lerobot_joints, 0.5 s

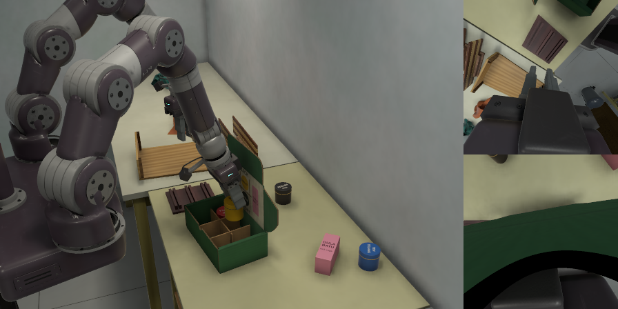R joints -26 30 31 97 -58 11 87, 459 -32 127, 30 -2 -95, -7 -100 0, 48. L joints 5 26 19 99 1 37 -85, 453 223 210, -1 -1 -100, -98 -19 1, 21. Torso joints 775. Base. Camera -67 -955 821, 44 77 -47, 86 -51 -4
{"right_j1.pos": -26.2, "right_j2.pos": 30.4, "right_j3.pos": 31.2, "right_j4.pos": 97.2, "right_j5.pos": -58.0, "right_j6.pos": 10.7, "right_j7.pos": 86.5, "right_grip.pos": 51, "left_j1.pos": 5.2, "left_j2.pos": 25.7, "left_j3.pos": 18.6, "left_j4.pos": 99.0, "left_j5.pos": 0.7, "left_j6.pos": 37.2, "left_j7.pos": -84.9, "left_grip.pos": 22, "t1.pos": 774.9, "forward.pos": 0.0, "left.pos": 0.0, "turn_left.pos": 0.0}

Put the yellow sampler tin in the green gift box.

{"right_j1.pos": -25.8, "right_j2.pos": 30.7, "right_j3.pos": 40.3, "right_j4.pos": 89.0, "right_j5.pos": -63.8, "right_j6.pos": 10.0, "right_j7.pos": 92.0, "right_grip.pos": 48, "left_j1.pos": 5.2, "left_j2.pos": 25.7, "left_j3.pos": 18.6, "left_j4.pos": 99.0, "left_j5.pos": 0.7, "left_j6.pos": 37.2, "left_j7.pos": -84.9, "left_grip.pos": 22, "t1.pos": 774.9, "forward.pos": 0.1, "left.pos": 0.1, "turn_left.pos": 0.0}
